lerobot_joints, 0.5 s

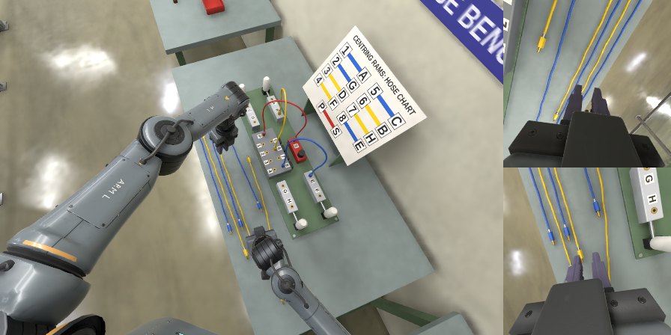R joints -3 19 -59 107 10 -72 20, 282 10 141, 28 17 -95, 53 -85 0, 20. L joints 70 4 -117 23 -72 14 -11, 556 244 164, -18 13 -97, -79 57 22, 20. Torso joints 663. Base. Camera 213 16 970, 35 11 -93, 29 -96 0
{"right_j1.pos": -3.5, "right_j2.pos": 19.0, "right_j3.pos": -59.5, "right_j4.pos": 107.0, "right_j5.pos": 9.6, "right_j6.pos": -72.1, "right_j7.pos": 20.1, "right_grip.pos": 21, "left_j1.pos": 69.5, "left_j2.pos": 4.3, "left_j3.pos": -117.1, "left_j4.pos": 23.2, "left_j5.pos": -72.1, "left_j6.pos": 14.1, "left_j7.pos": -10.6, "left_grip.pos": 21, "t1.pos": 662.8, "forward.pos": 0.0, "left.pos": 0.0, "turn_left.pos": 0.0}

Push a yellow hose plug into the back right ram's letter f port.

{"right_j1.pos": -2.5, "right_j2.pos": 3.6, "right_j3.pos": -50.1, "right_j4.pos": 88.6, "right_j5.pos": -0.1, "right_j6.pos": -82.5, "right_j7.pos": 14.3, "right_grip.pos": 21, "left_j1.pos": 67.8, "left_j2.pos": 16.6, "left_j3.pos": -116.6, "left_j4.pos": 48.1, "left_j5.pos": -53.7, "left_j6.pos": -9.7, "left_j7.pos": -10.6, "left_grip.pos": 21, "t1.pos": 662.8, "forward.pos": 0.2, "left.pos": -0.1, "turn_left.pos": 0.0}
